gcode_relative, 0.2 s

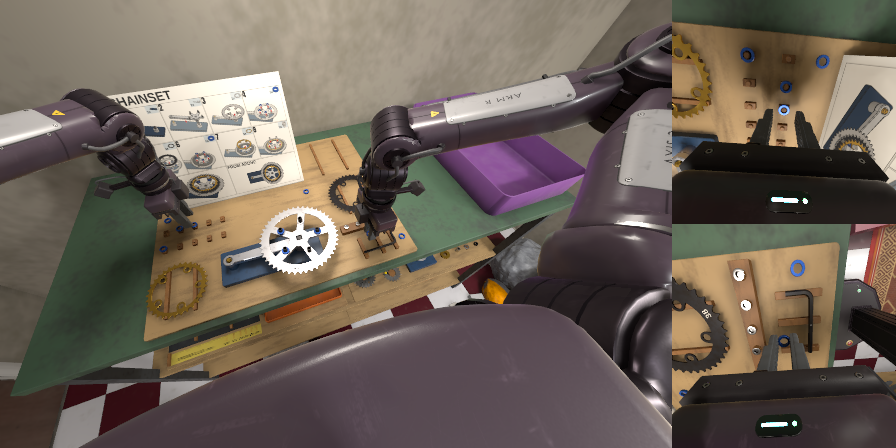R 390 -212 892, 0 0 -100, -100 0 0, 16. L 585 234 904, -1 0 -100, 100 0 -1, 31. Base. Camera 124 -24 1387, 53 -19 -83, -33 -94 0

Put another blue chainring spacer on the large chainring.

T1 G91 G1 X-1.1 Y13.6 Z41.0 A0.0 B0.0 C0.0 S0.0
T2 G91 G1 X-0.2 Y-0.3 Z0.2
